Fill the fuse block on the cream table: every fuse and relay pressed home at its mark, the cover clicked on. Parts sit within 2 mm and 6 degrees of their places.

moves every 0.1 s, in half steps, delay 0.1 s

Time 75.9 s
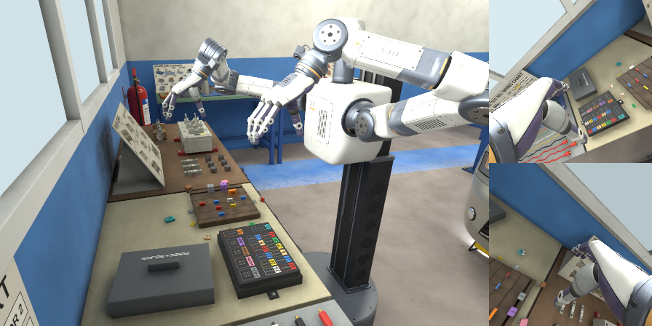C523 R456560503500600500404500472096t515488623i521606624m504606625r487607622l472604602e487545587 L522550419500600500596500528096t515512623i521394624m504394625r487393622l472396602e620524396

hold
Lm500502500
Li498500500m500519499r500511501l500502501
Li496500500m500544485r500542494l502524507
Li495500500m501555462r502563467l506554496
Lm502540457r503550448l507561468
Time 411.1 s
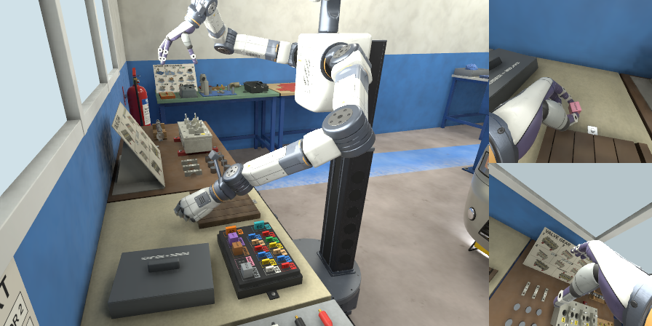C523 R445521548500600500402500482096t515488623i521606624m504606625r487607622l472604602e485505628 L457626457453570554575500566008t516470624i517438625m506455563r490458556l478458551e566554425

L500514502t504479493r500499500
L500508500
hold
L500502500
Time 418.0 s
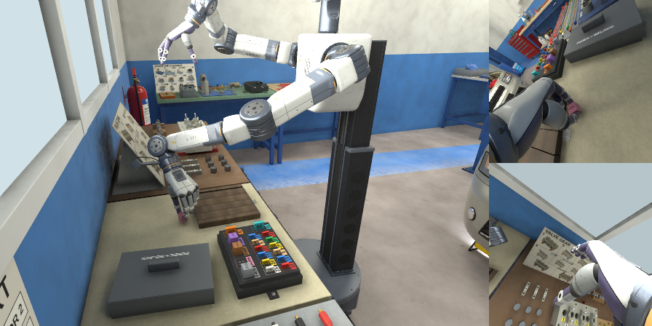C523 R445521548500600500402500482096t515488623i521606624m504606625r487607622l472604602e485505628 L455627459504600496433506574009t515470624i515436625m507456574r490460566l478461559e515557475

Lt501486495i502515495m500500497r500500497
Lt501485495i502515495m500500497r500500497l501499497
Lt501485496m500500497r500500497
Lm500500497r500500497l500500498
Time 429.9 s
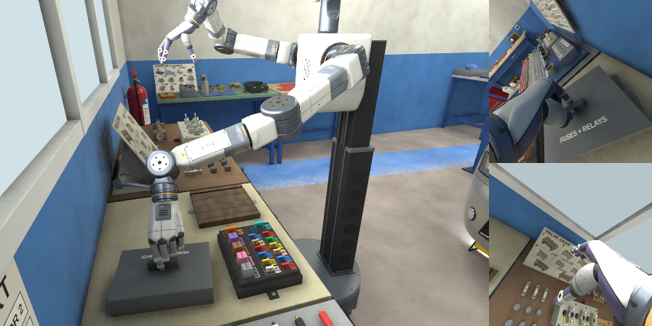C523 R445521548500600500402500482096t515488623i521606624m504606625r487607622l472604602e485505628 L456616394501600495484506599000t515463624i516442625m507456565r490459557l479459552e529547445

L502440500500514500500m500499498r499499499l500499499
L502438500500522500500
L504442501502530500500
L513450505502534499500
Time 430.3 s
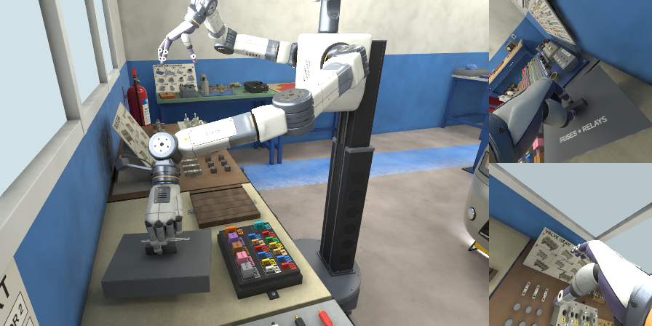C523 R445521548500600500402500482096t515488623i521606624m504606625r487607622l472604602e485505628 L456605394500600494498506600000t515463624i516442625m507455563r490458556l478458551e537541435

L529460509500534498500
L542476514500532500500
L551490518500532500500
L553498521502534500500
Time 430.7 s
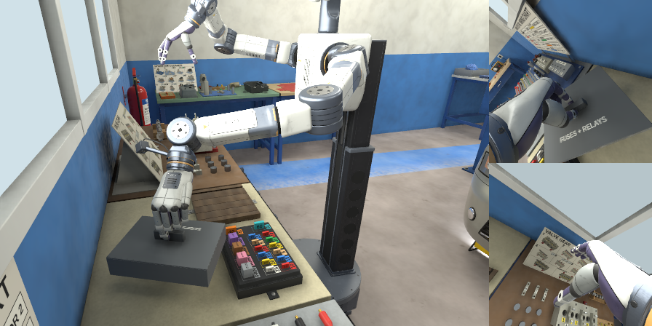C523 R445521548500600500402500482096t515488623i521606624m504606625r487607622l472604602e485505628 L464599397499600494522506597000t515463624i516442625m507455563r490458556l478458551e552537425

L553500519502534500500
L553500519502532500500
L553500519500532500500
L553498519500532500500
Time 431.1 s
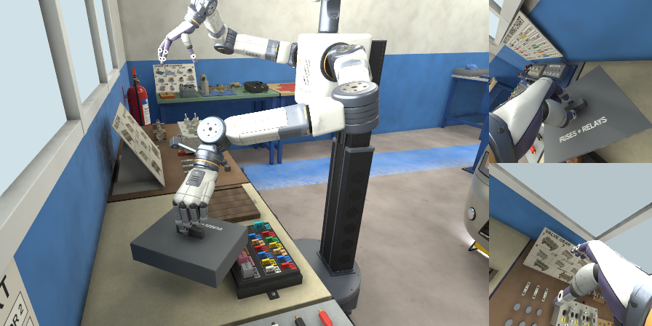C523 R445521548500600500402500482096t515488623i521606624m504606625r487607622l472604602e485505628 L474599401498600495545506589000t515463624i516442625m507455563r490458556l478458551e569534419

L555498519502534500500
L553498519502534500500
L553500519500534498500
L553500521500532500500
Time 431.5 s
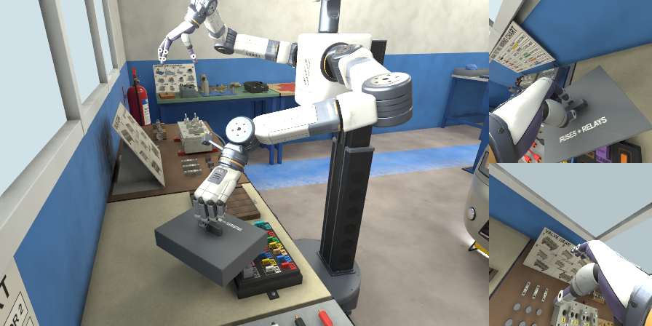C523 R445521548500600500402500482096t515488623i521606624m504606625r487607622l472604602e485505628 L486599405497600495565506576000t515463624i516442625m507455563r490458556l478458551e583529416

L553498521502532500500
L553498519502532500500
L553498519500532500500
L553498519500534500500
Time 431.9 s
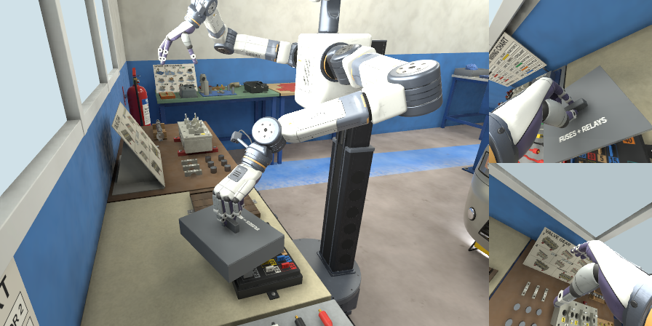C523 R445521548500600500402500482096t515488623i521606624m504606625r487607622l472604602e485505628 L497599409496600496581506559000t515463624i516442625m507455563r490458556l478458551e596523416

L553498519502534500500
L553500519502532500500
L549504518500532500500e549478510
L538520513500528500500t508461477i509540474r500499499e531490507
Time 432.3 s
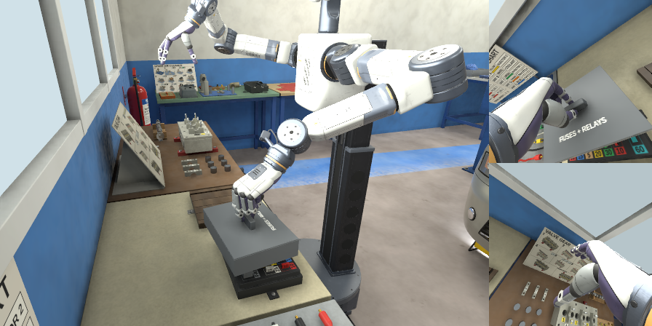C523 R445521548500600500402500482096t515488623i521606624m504606625r487607622l472604602e485505628 L508600413495600497592506538000t515463624i516442625m507455563r490458556l478458551e607516418

L523532508500520500500e510498502
L514536503500512498500
L504528501
L500516500
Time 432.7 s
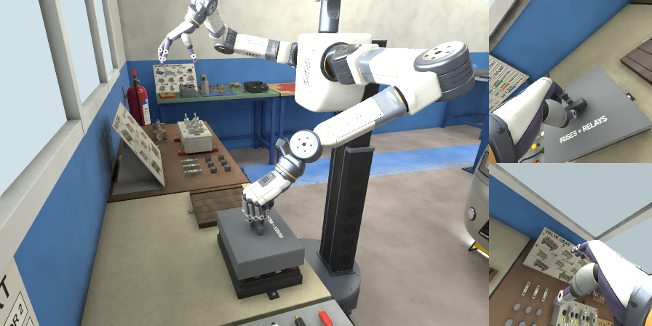C523 R445521548500600500402500482096t515488623i521606624m504606625r487607622l472604602e485505628 L511606414495600498596505528000t515463624i516441625m507455563r490457556l478458551e608517418

L500506502
hold
hold
hold
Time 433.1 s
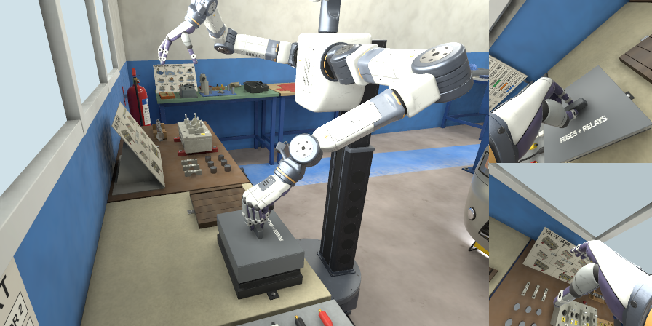C523 R445521548500600500402500482096t515488623i521606624m504606625r487607622l472604602e485505628 L511607414495600498596505528000t515463624i516441625m507455563r490457556l478458551e607517418

hold
hold
L500504500501500502500
L502508500503500503500
L502510500
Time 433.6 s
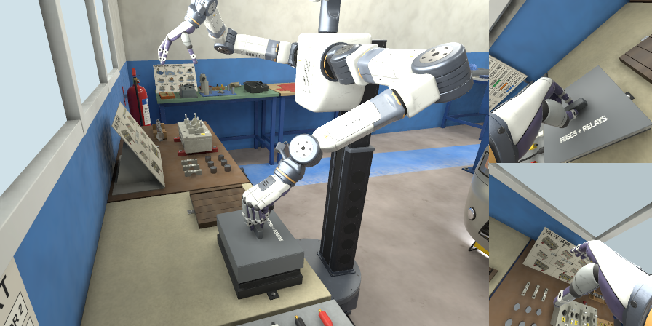C523 R445521548500600500402500482096t515488623i521606624m504606625r487607622l472604602e485505628 L511608414494600499596506528000t515463624i516441625m507455563r490457556l478458551e607517418

L500510500
L500510500
L500510500
L500510500
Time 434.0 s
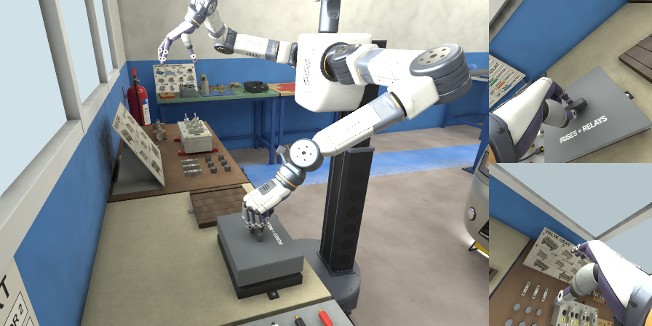C523 R445521548500600500402500482096t515488623i521606624m504606625r487607622l472604602e485505628 L511610414494600500596506528000t515463624i516441625m507455563r490457556l478458551e606518418

L500510502
L502510500
L502512500
L502514500
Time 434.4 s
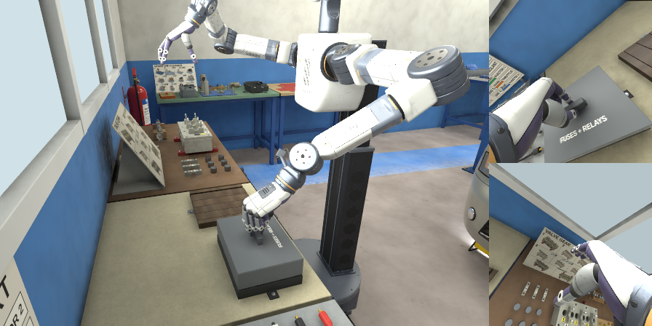C523 R445521548500600500402500482096t515488623i521606624m504606625r487607622l472604602e485505628 L511612414494600500596506528000t515463624i516441625m507455563r490457556l478458551e605519417

L502516500
L502520499500498500500
L504526499
L504528499500500498500t507462479
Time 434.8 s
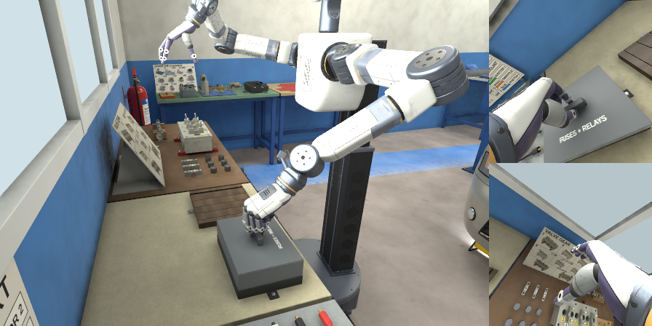C523 R445520549500600500402500482096t515488623i521606624m504606625r487607622l472604602e485505628 L511613414492600499595508529000t515463623i516441625m507455563r490457556l478458551e604519417

L504530499t506462478i509541475
L503530497
L503532497
hold
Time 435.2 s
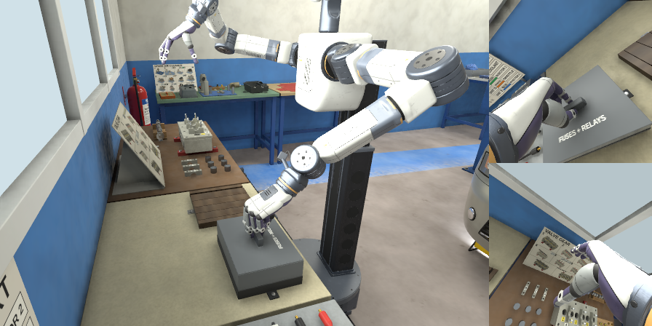C523 R446520549500600500402500482096t515488623i521606624m504606625r487607622l472604602e485505628 L511613414492600499595508529000t515462623i516440625m507455563r490457556l478458551e604519417

L503530497
L501522496
L499512498
L499504498
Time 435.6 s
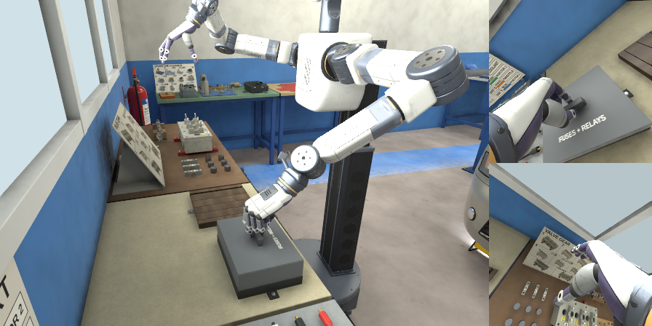C523 R446520549500600500402500482096t515488623i521606624m504606625r487607622l472604602e485505628 L511613414492600499595508529000t515462623i516440625m507455563r490457556l478458551e605519417

L497498497
hold
hold
hold
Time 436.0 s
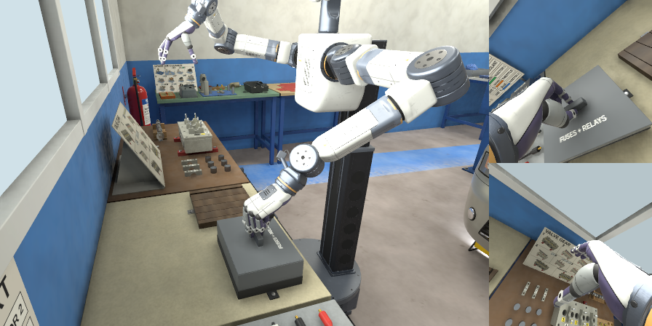C523 R445520548500600500402500482096t515488623i521606624m504606625r487607622l472604602e485505628 L511613414493600499596507529000t515462623i516440625m507455563r490457556l478458551e605519417

L500500500
hold
hold
hold
L500498500
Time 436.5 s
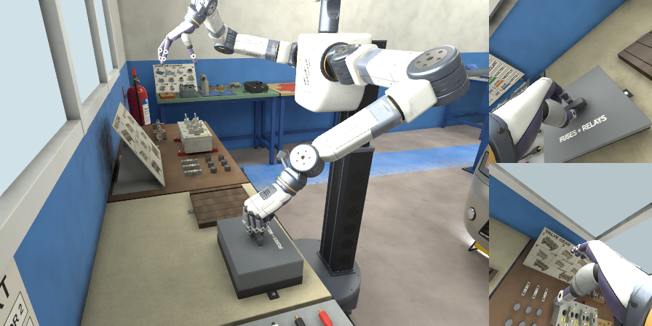C523 R445521548500600500402500482096t515488623i521606624m504606625r487607622l472604602e485505628 L511613414493600499596507529000t515462623i516440625m507455563r490457556l478458551e605519417

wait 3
L500500500t504472486i506531485
Lt501491497i502510497
Lt500501500i500499500
Lt500503500i499496500
Lt500505500i499495500m500500501r500500501
Lt500511500i499491499m500500502r500501502l500500503
